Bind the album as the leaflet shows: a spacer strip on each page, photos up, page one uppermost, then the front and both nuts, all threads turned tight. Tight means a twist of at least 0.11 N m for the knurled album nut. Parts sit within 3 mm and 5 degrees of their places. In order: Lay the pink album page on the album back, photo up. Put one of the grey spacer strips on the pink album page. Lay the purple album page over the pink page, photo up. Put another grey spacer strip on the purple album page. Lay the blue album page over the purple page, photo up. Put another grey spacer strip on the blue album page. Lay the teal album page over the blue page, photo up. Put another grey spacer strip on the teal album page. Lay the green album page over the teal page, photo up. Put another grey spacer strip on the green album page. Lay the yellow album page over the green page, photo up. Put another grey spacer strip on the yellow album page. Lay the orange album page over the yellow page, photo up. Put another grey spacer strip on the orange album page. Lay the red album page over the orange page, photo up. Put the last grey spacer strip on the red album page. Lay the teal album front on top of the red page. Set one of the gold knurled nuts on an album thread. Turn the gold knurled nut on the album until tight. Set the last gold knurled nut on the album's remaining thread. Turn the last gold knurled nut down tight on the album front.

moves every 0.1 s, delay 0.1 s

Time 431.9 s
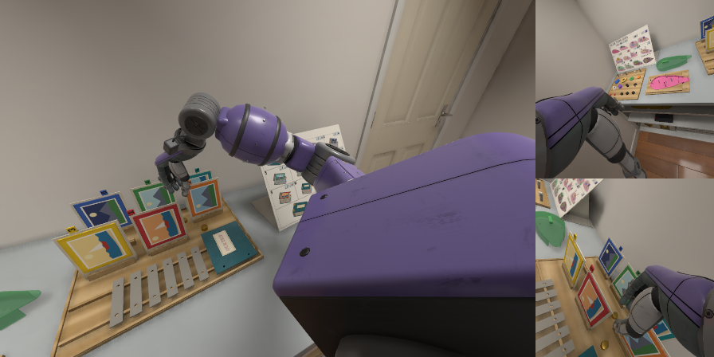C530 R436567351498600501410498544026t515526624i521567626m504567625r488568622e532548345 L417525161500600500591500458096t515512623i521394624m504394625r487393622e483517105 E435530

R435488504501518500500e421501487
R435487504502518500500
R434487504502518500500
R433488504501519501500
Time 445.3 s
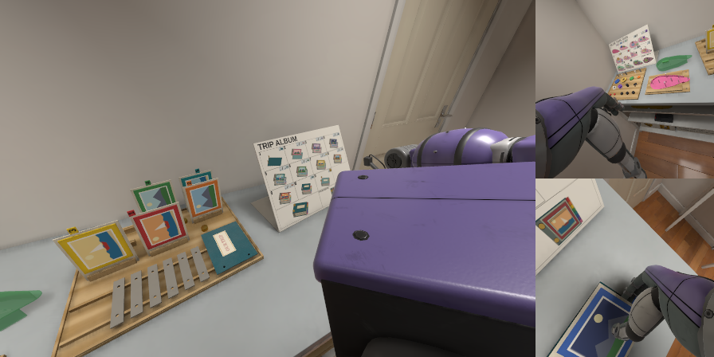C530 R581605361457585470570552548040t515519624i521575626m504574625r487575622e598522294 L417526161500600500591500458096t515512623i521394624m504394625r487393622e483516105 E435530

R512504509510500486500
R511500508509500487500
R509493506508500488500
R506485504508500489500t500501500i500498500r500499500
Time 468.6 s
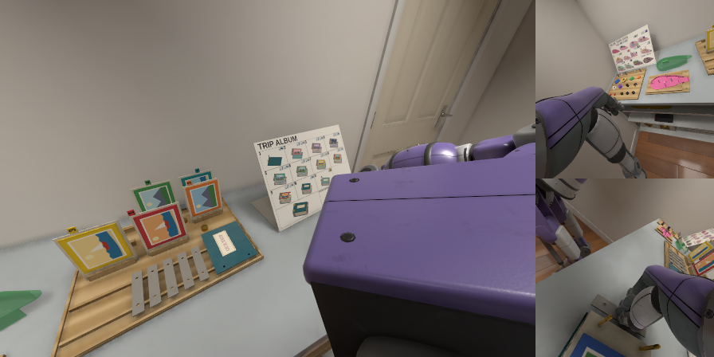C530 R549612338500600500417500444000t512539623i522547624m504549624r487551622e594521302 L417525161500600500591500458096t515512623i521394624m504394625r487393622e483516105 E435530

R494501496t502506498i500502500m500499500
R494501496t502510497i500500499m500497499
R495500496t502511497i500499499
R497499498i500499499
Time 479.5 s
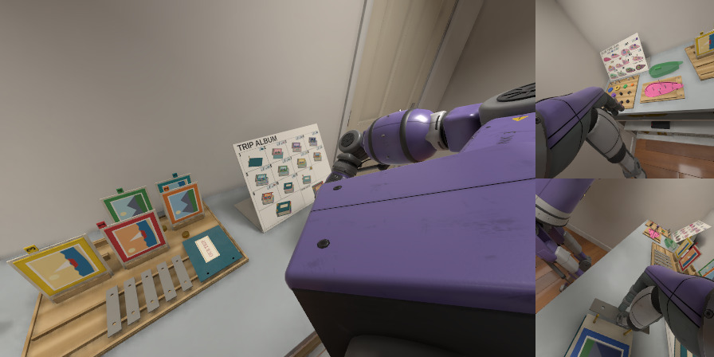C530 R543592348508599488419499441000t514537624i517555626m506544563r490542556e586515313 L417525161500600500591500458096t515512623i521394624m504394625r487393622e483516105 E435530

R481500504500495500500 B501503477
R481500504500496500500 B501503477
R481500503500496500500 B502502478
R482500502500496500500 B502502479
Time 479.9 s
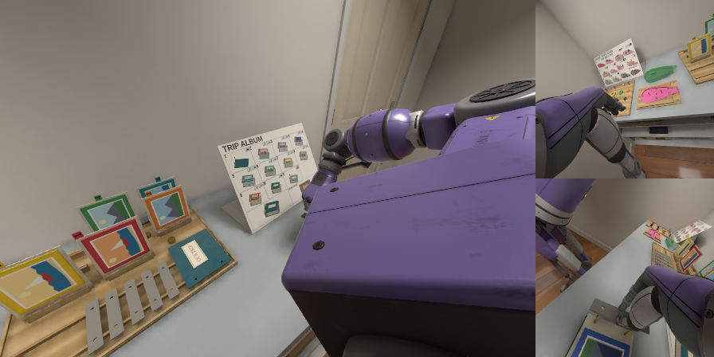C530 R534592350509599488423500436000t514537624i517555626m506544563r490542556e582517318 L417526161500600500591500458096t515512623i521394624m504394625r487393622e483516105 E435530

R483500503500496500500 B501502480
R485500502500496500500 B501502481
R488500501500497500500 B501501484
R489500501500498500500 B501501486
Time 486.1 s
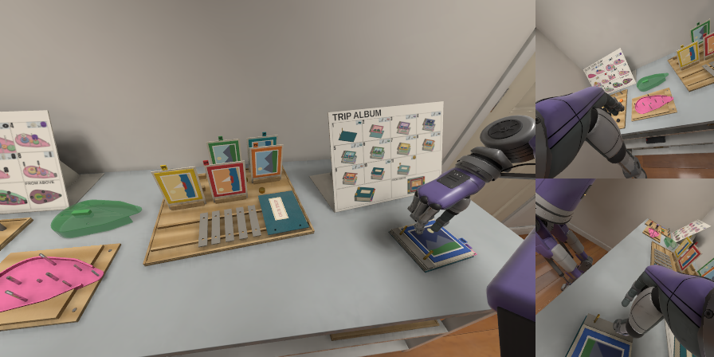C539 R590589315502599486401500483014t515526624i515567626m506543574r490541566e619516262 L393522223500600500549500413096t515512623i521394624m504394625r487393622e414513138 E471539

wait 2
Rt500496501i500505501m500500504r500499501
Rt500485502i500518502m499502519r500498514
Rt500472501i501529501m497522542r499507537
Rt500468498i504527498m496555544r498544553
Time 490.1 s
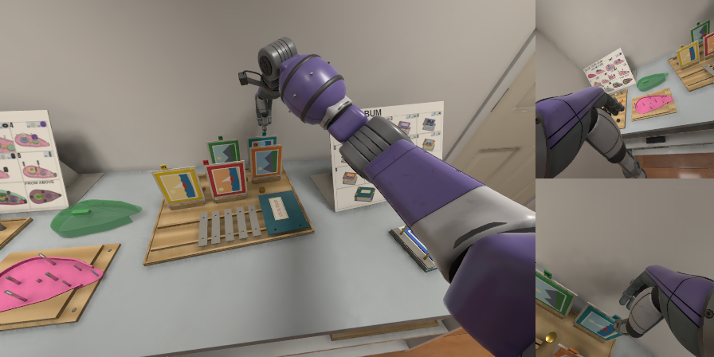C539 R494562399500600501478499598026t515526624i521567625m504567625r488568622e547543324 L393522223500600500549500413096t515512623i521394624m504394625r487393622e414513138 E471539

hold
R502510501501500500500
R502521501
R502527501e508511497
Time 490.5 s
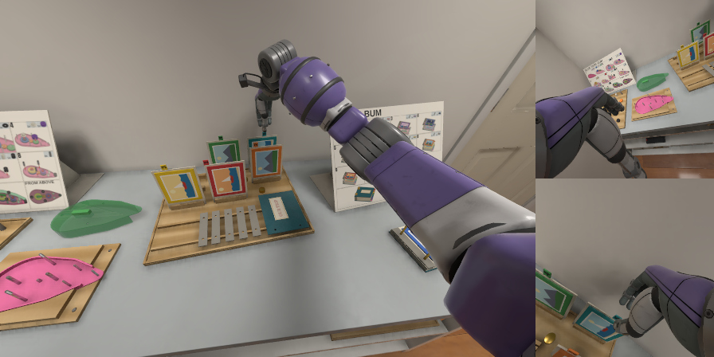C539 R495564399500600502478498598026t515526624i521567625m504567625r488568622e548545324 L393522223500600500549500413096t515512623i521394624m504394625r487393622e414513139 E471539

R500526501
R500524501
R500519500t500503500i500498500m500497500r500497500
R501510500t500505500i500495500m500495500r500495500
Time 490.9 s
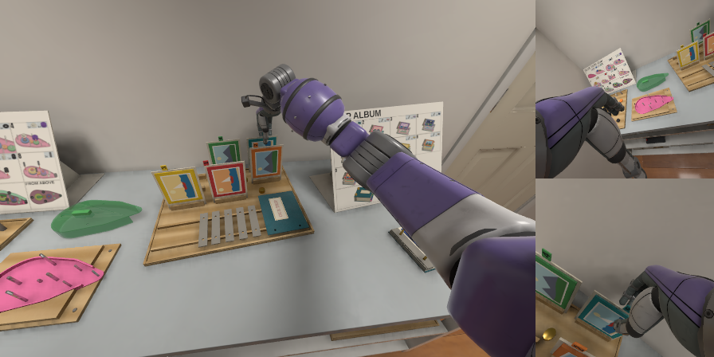C539 R495575400500600503478498597026t515526625i521567625m504567625r488568622e550550322 L393522223500600500549500413096t515512623i521394624m504394625r487393622e414513138 E471539

R501503500t500505500m500495500r500495500
Rt500505500i500495500m500495500r500494500
Rt500505500i500495500m500495500r500494500
Rt500505500i500495500m500494500r500494500
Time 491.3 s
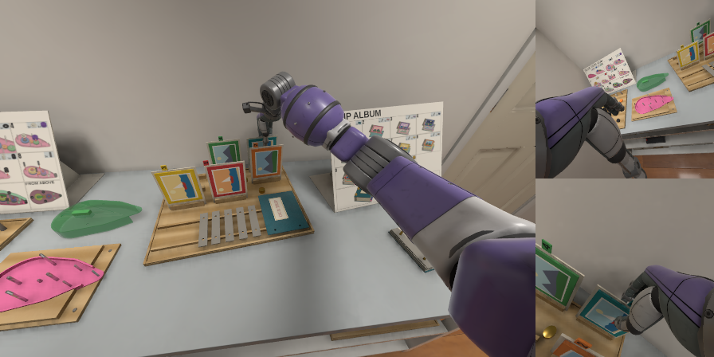C539 R495578400500600503478498598015t515532625i521562625m504562626r488562622e551551322 L393522223500600500549500413096t515512623i521394624m504394625r487393622e414513138 E471539

Rt500505500i500495500m500494500r500494500
Rt500505500i500495500m500494500r500494500
Rt500505500i500495500m500494500r500494500
Rt500501499i500496500m500498499r500499499
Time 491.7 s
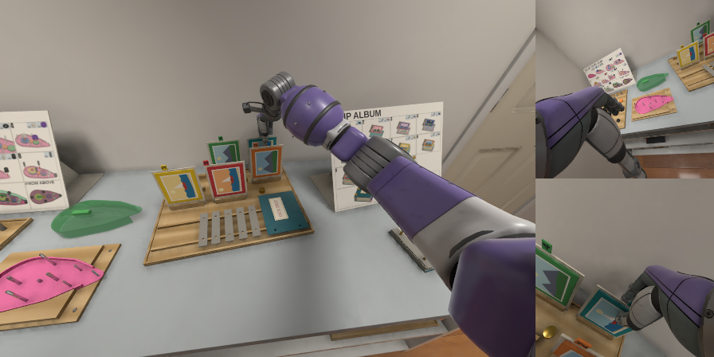C539 R495578400500600503478498598003t515537625i521556626m504555626r488555622e551551322 L393522223500600500549500413096t515512623i521394624m504394625r487393622e414513138 E471539

Rt501508497i500497498m500498498r500497499
Rt501515494i500494497m501496497
Rt502519493i499492496m501495497r500497499
Rr501496498
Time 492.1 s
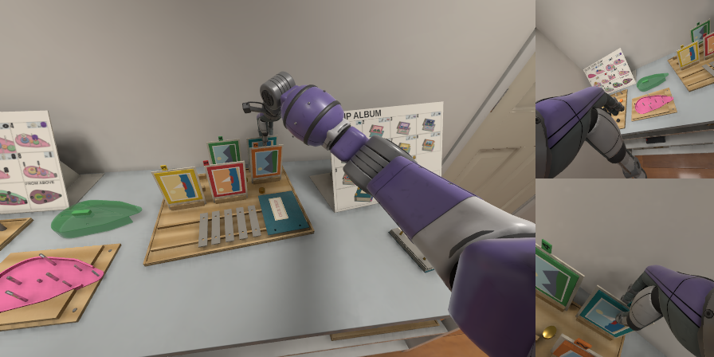C539 R495578400500600502478498597001t515538624i521554625m504554626r487554622e551551322 L393522223500600500549500413096t515512623i521394624m504394625r487393622e414513138 E471539

hold
hold
R500489500
R500476499
R501463497
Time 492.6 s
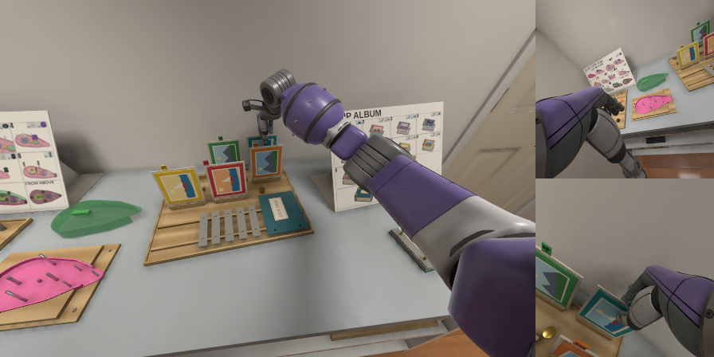C539 R495575400500600503478497597000t515539624i520554625m504554625r488554622e550551322 L393522223500600500549500413096t515512623i521394624m504394625r487393622e414513138 E471539

R502455494
R502444491t501516494i500490496m500495498r500499500
R502438489
R505436486499501500500
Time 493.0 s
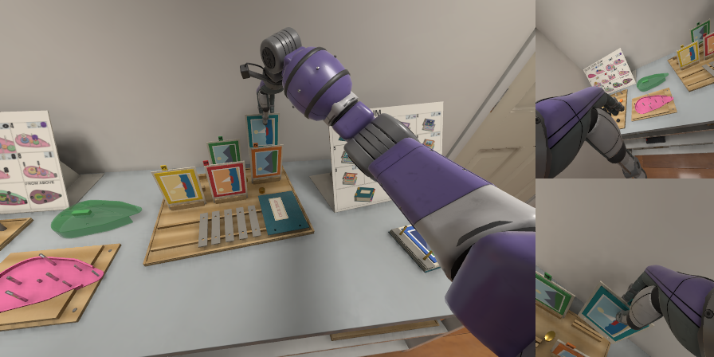C539 R496554397500600503478497597000t516539624i521555625m504553625r488552621e549542324 L393522223500600500549500413096t515512623i521394624m504394625r487393622e414513138 E471539

R510440483498502501500e500466501
R523451476494505504500
R538466470491509507500
R548489467488512509500e538503495
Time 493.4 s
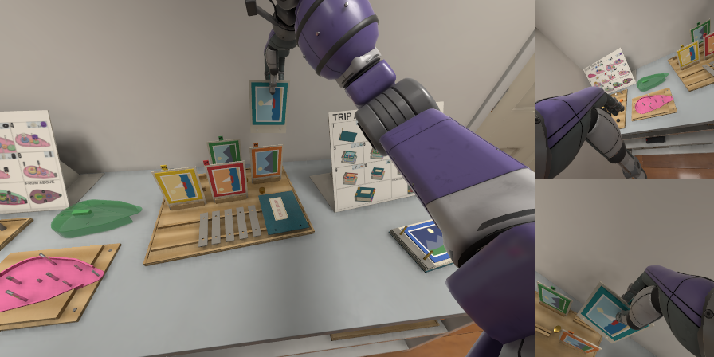C539 R503530388496600497483502599000t516539624i521555625m504553625r488552622e550529324 L393522223500600500549500413096t515512623i521394624m504394625r487393622e414513139 E471539

R554507465486514509500e556507488
R554517466485514509500e564503481
R556521465484514510500e569500472
R556522465484514511500e564505466
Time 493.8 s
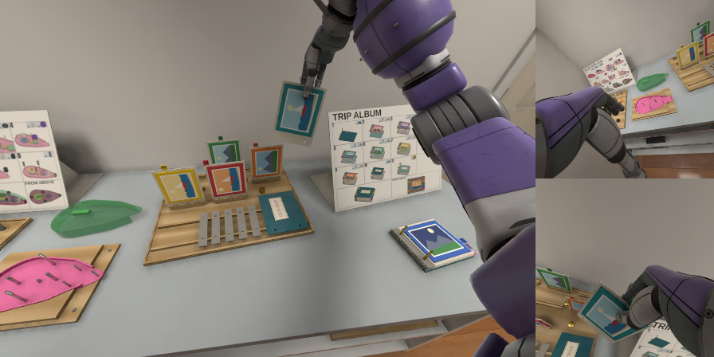C539 R525533372480596481502520598000t516539624i521555625m504553625r488552622e572530319 L393522223500600500549500413096t515512623i521394624m504394625r487393622e414513138 E471539

R556523465484515511500e559506461
R556523466484515510500
R556524467484515510500
R556523468485515511500t500516494r500498499
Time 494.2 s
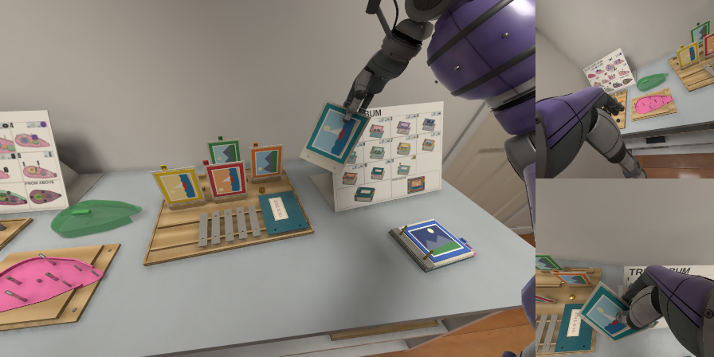C539 R548542357460586467518542589000t516539624i521555625m504553625r488552622e598532303 L393522223500600500549500413096t515512623i521394624m504394625r487393622e414513138 E471539

R558524469484515511500
R558523471484515511500
R559524471484516511500
R558524472484516510500e512487460
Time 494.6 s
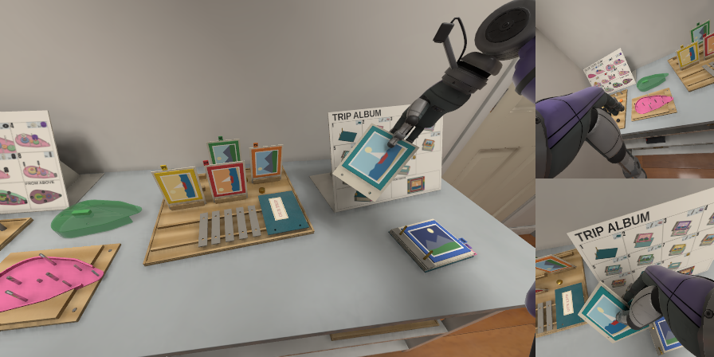C539 R572552343438568461527565571000t516539624i521555625m504553625r487551621e615523277 L393522223500600500549500413096t515512623i521394624m504394625r487393622e414513139 E471539

R560525473484517511500e508493469
R559526474484516511500e505498479
R558527474484516511500e503501488
R557529474484516510500e502505496
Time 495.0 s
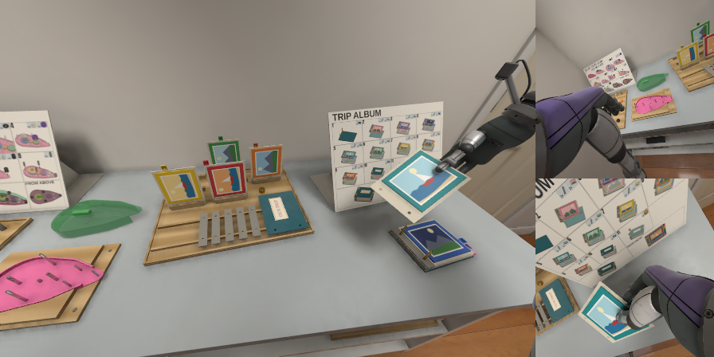C539 R597562332419547465528584546000t516539624i521555625m504553625r487551621e619520263 L393522223500600500549500413096t515512623i521394624m504394625r487393622e414513139 E471539

R553532476485514509500e500510505
R540540481488511507500e500517511
R527546487492507505500
R513540494496503502500t499516494i499489496m500496498
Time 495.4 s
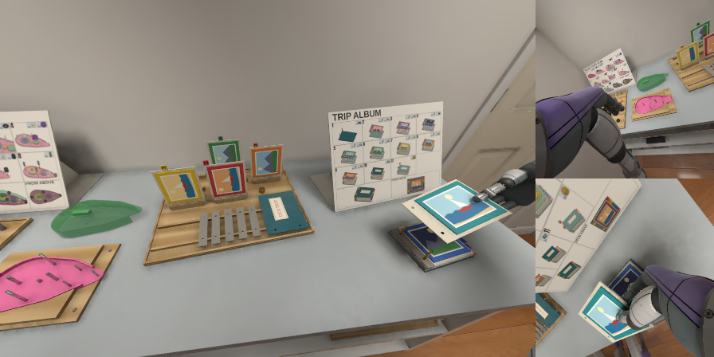C539 R616577323408528475523595523000t516539624i521555625m504553625r487551621e620524264 L393522223500600500549500413096t515512623i521394624m504394625r487393622e414513139 E471539

R504529498
R500515500
hold
hold
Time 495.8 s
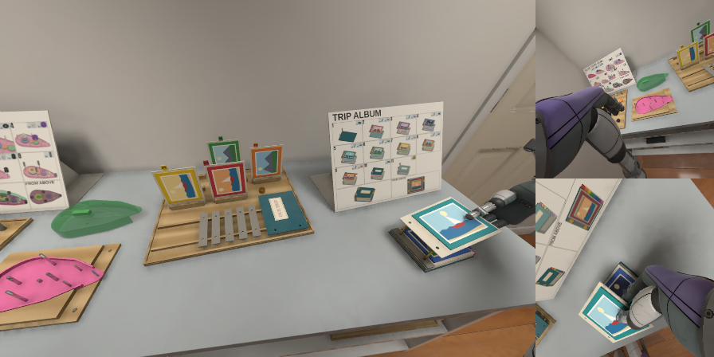C539 R619587322407527475522595520000t516539624i521555626m504553625r487551621e619529269 L393522223500600500549500413096t515512623i521394624m504394625r487393622e414513138 E471539

hold
R500502499500502498500
R500504499500503496500
R500503499
R500503500
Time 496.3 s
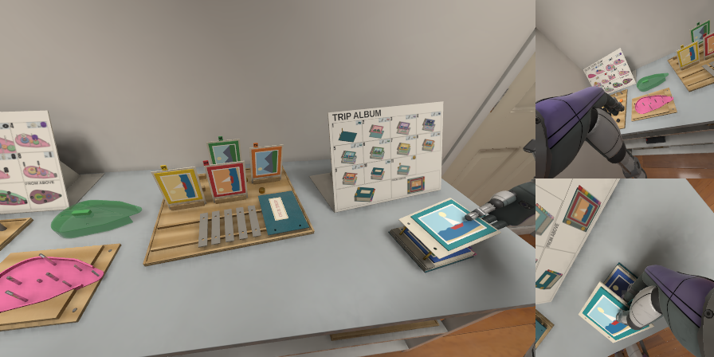C539 R619588322407530477526595520000t515539624i521555626m504553625r487551621e620528267 L393522223500600500549500413096t515512623i521394624m504394625r487393622e414513139 E471539

R500504501
R500504501
R500504500
R500505499
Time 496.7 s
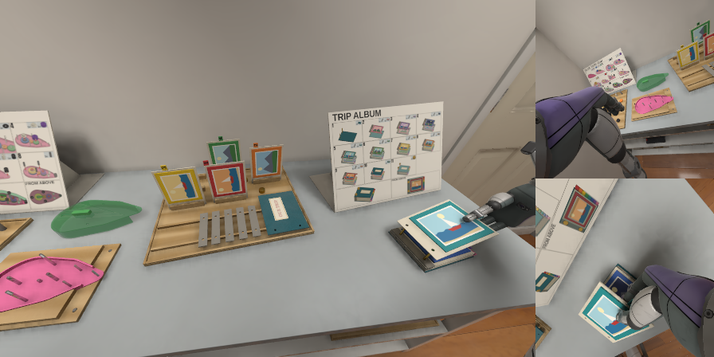C539 R619590322407531478526594520000t515539624i521555626m504553625r487551621e619528267 L393522223500600500549500413096t515512623i521394624m504394625r487393622e414513138 E471539

R500505499
R499504500
R499503500
R500501500
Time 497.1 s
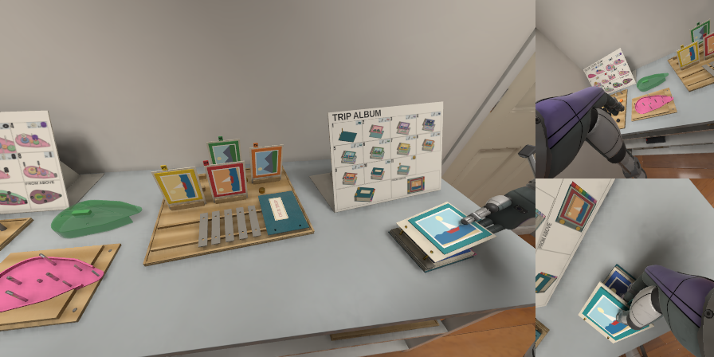C539 R619592322407531478526594520000t515539624i521555626m504553625r487551621e619529267 L393522223500600500549500413096t515512623i521394624m504394625r487393622e414513138 E471539

hold
hold
R500500501494501497500t499512496i500491497m500497499
R499500502488502494500t499504499i500497499m500499500r500499500
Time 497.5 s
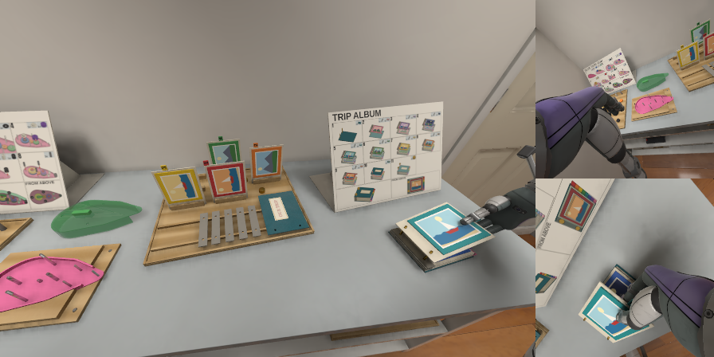C539 R619592322408531478527594519000t515539624i521555626m504553625r487551621e619529268 L393522223500600500549500413096t515512623i521394624m504394625r487393622e414513139 E471539

R498500501492502492500t500499500i500501500m500501500r500501500
R498500500499501489500i499502500m500501500r500501500
R498499499503500486500t500499500i500502500m500502500r500502500
R497500499505500483500t500498500i500503500m500503500r500503500
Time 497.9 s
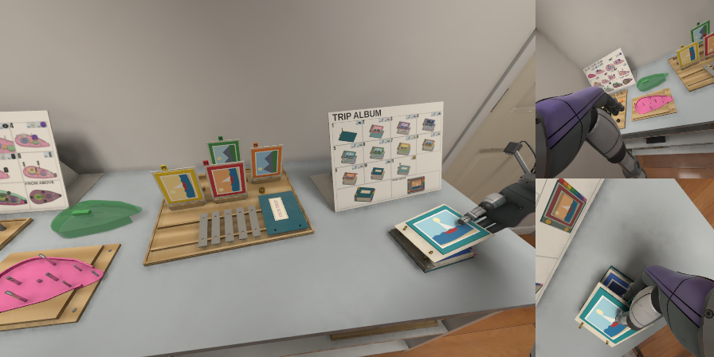C539 R618593322412542477541591510004t516537625i521556626m504555626r487553622e619526267 L393522223500600500549500413096t515512623i521394624m504394625r487393622e414513138 E471539

R497504499505500481500t500494500i500505500m500507500r500508500
R498508499505500480500t500489500i500510500m500511500r501508499
R499509500506500480500t500485500i500514500m500514500r500513500
R500508500506500480500t500488500i500512500m500513500r500515500
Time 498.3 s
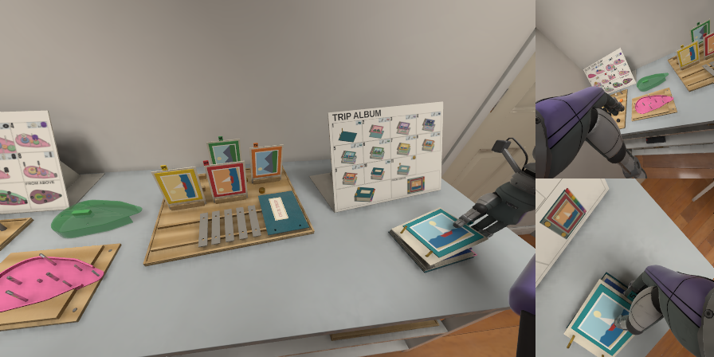C539 R618596322428567481565574517020t515529625i521564626m504564626r488561621e620518259 L393522223500600500549500413096t515512623i521394624m504394625r487393622e414513139 E471539

R503508501505500480500e498488493
R508510502505500481500
R512509504505500482500
R514506504505500482500
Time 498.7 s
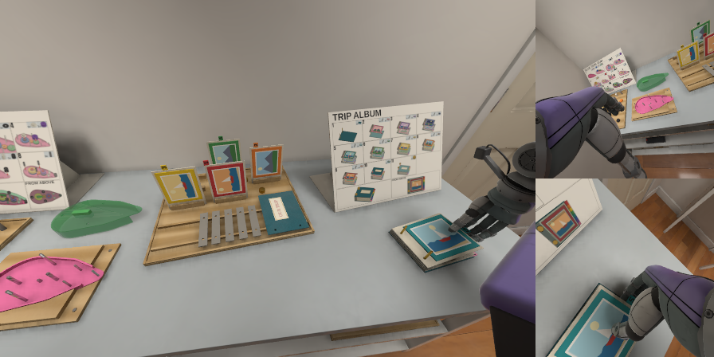C539 R621601323451586487583551522040t515520625i521574626m504574626r487575621e619513256 L393522223500600500549500413096t515512623i521394624m504394625r487393622e414513139 E471539

R514503503504500483500
R513499503504500485500
R510491503504500486500
R504483502503500488500t500504500i500496500m500496500r500497500
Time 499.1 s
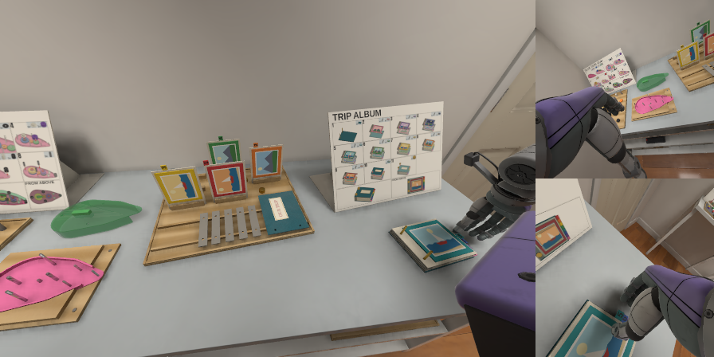C539 R628601325473596493593528525040t515520625i521574626m504575626r487575621e618509257 L393522223500600500549500413096t515512623i521394624m504394625r487393622e414513139 E471539

R494483500502496493500t500507500i500494500m500494500r500495500
R484486500502490497500i500494500r500495500
R473483501502483499500t500503499i500497499m500499499r500496500
R462478501502477499500t500508498i500495499m501497499e498491483
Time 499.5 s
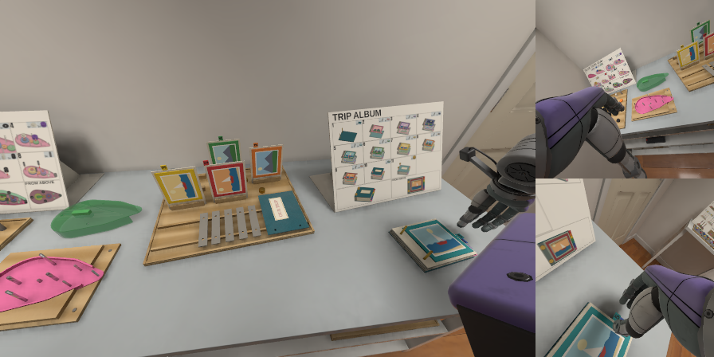C539 R624594325483598495592517535028t515526625i521568626m504569626r488570621e617504254 L393522223500600500549500413096t515512623i521394624m504394625r487393622e414513139 E471539

R453473502503473498500t499500500i500499500m500498500
R447472503504470498500i500501500
R442473505504468499500t500497501
R441477508503468500500i500501500
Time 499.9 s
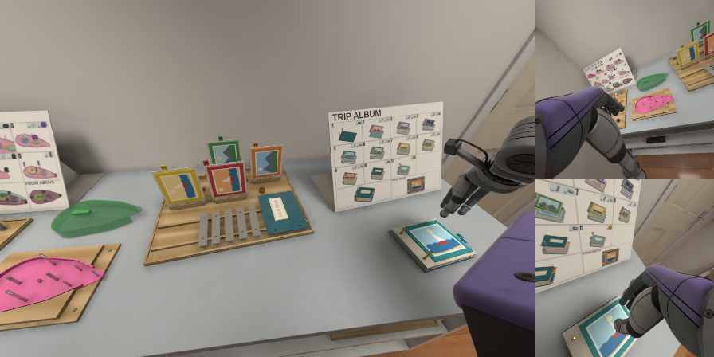C539 R603583326489599494570512571025t515527624i521567625m504567625r488568621e615500248 L393522223500600500549500413096t515512623i521394624m504394625r487393622e414513139 E471539

R439481511503469500500e502505508
R437485514503470500500
R437489517503471500500
R438493518503472501500
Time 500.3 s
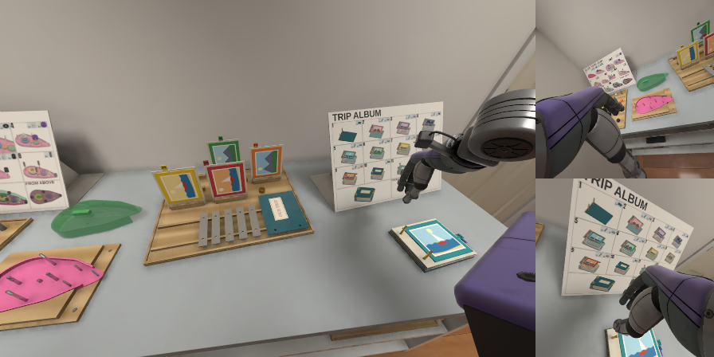C539 R577575331494600495531507595026t515527624i521567625m504567625r488568621e616501251 L393522223500600500549500413096t515512623i521394624m504394625r487393622e414513139 E471539

R438494519503472501500
R439494519503473501500
R439495519504473501500
R437495518504473501500
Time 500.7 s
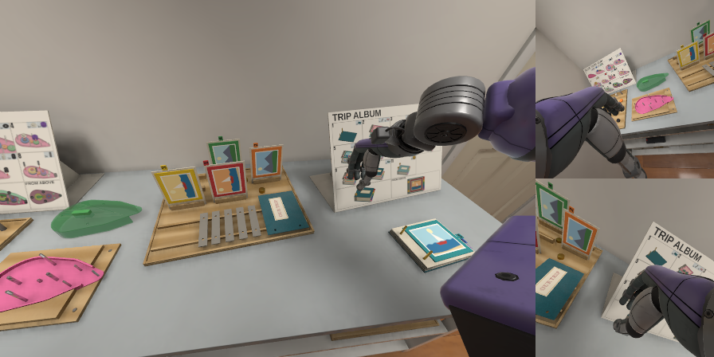C539 R550572339495600497489503599026t515527624i521567625m504567625r488568621e615510269 L393522223500600500549500413096t515512623i521394624m504394625r487393622e414513139 E471539

R438496515503473501500
R438499512503472501500
R436502509504471501500e464560548
R436505505503470502500
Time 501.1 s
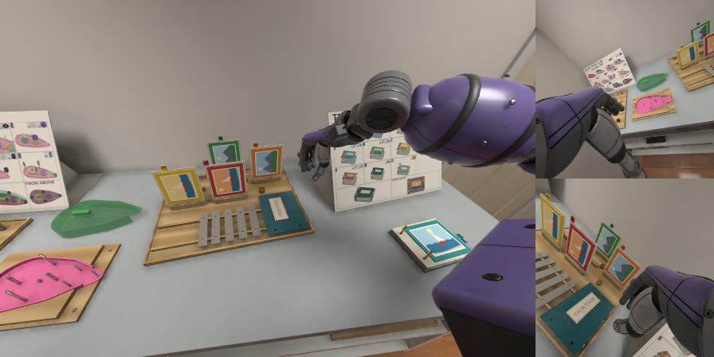C539 R522571345495600499449498586026t515527624i521567625m504567625r488568621e607533292 L393522223500600500549500413096t515512623i521394624m504394625r487393622e414513138 E471539

R435507500503470502500
R436511496503470502500
R438514493503471502500
R438516490502471503500
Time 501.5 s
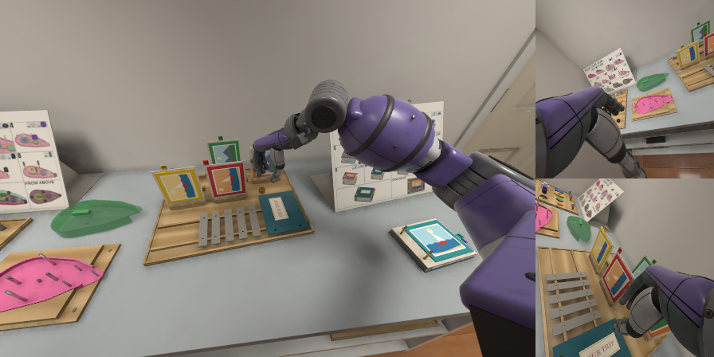C539 R494574345493600501417494555026t515527624i521567625m504567625r488568621e587552308 L393522223500600500549500413096t515512623i521394624m504394625r487393622e414513139 E471539

R441518487502471503500
R441520484502471503500
R441521484502471503500
R444520484502473503500
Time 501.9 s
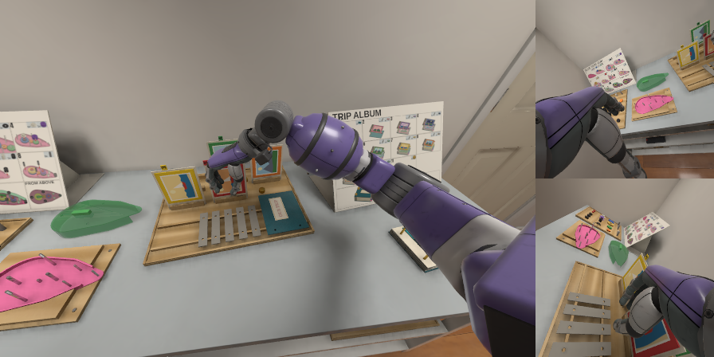C539 R468582339489599499401490513026t515527624i521567625m504567625r488568621e565562316 L393522223500600500549500413096t515512623i521394624m504394625r487393622e414513139 E471539

R454522482501476503500
R465524481501480502500e470509498
R482523483501488502500
R495518487501495501500
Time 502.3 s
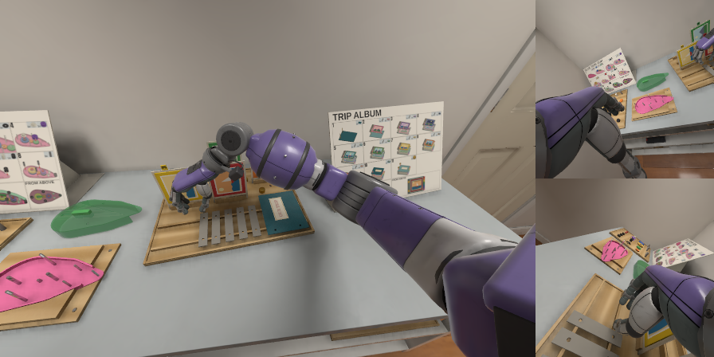C539 R449592331487599497403487480026t515527624i521567625m504567625r488568621e546567317 L393522223500600500549500413096t515512623i521394624m504394625r487393622e414513139 E471539

R501511492
R501504497500499500500
R500500500
hold
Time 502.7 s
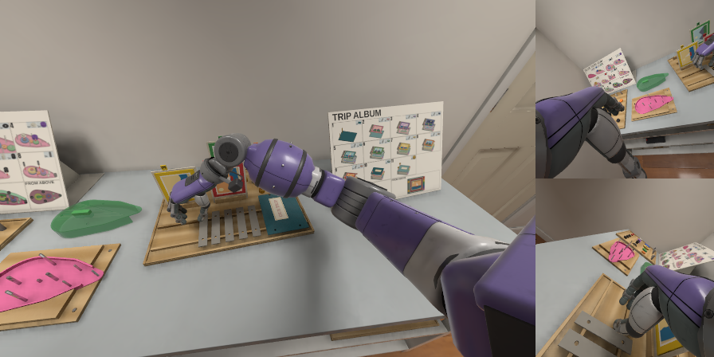C539 R449596328487599497404486477026t515527624i521567625m504567625r488568621e546569315 L393522223500600500549500413096t515512623i521394624m504394625r487393622e414513139 E471539

hold
hold
R501508499
R501516499
R501518499
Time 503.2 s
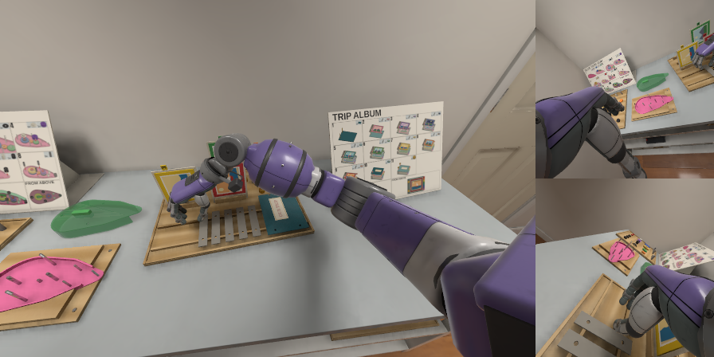C539 R449597328487599497404486477026t515527624i521567625m504567625r488568621e546570315 L393522223500600500549500413096t515512623i521394624m504394625r487393622e414513139 E471539

R500515499
R500510500
R500505500
R500504500
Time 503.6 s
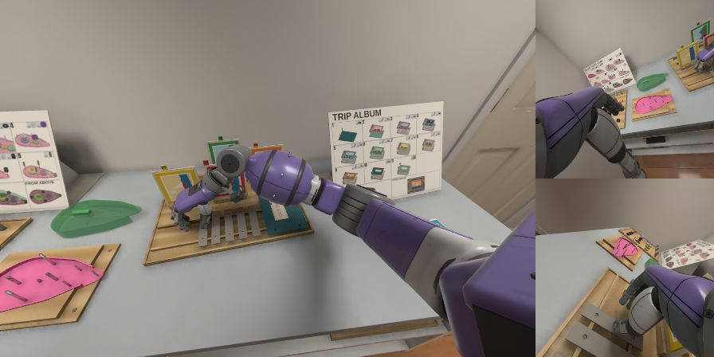C539 R449603328487599497404486477026t515527624i521567625m504567625r488568621e546572314 L393522223500600500549500413096t515512623i521394624m504394625r487393622e414513139 E471539

hold
Rt499499500
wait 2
R500503500
R499502500
R494502498t499498501
R489502497
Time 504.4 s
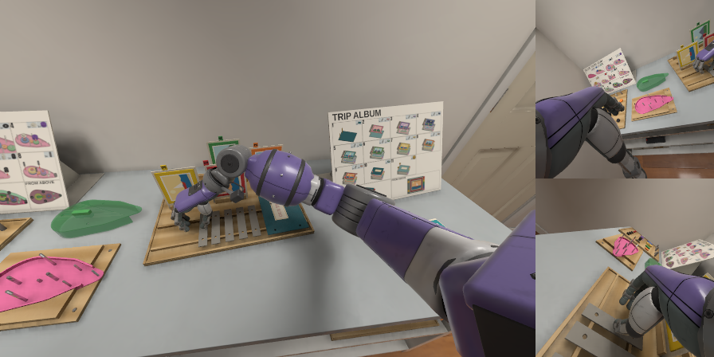C539 R449603328487599497404486477026t516526624i521567625m504567625r488568621e546572314 L393522223500600500549500413096t515512623i521394624m504394625r487393622e414513139 E471539

R491501498
R497499499
R503492500501500498500t499502500
R508485500501500496500t500502499
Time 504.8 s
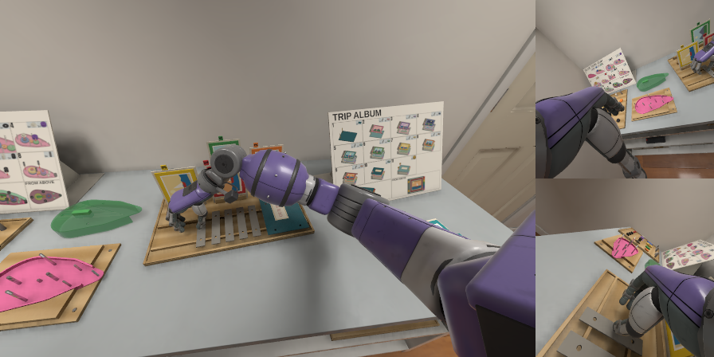C539 R447603327487599497404487477028t515525625i521567625m504567625r488568621e544572314 L393522223500600500549500413096t515512623i521394624m504394625r487393622e414513139 E471539

R510487499501500494500
R510492500502500493500
R506497500
R502499500500500498500
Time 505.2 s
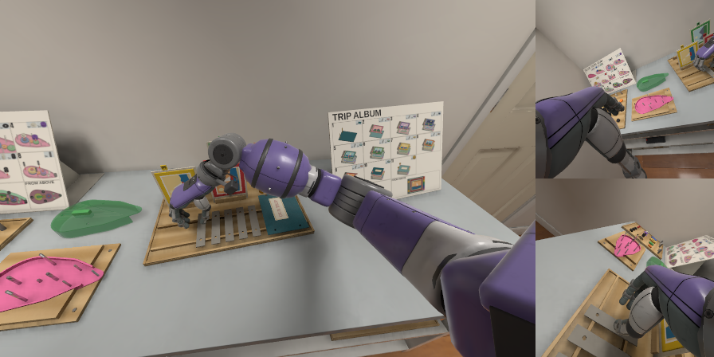C539 R451598327496600500403496477026t514527624i521567625m504567625r488568621e544568316 L393522223500600500549500413096t515512623i521394624m504394625r487393622e414513139 E471539

hold
R500500500
R501501500
R503510501500499500500
R504518502
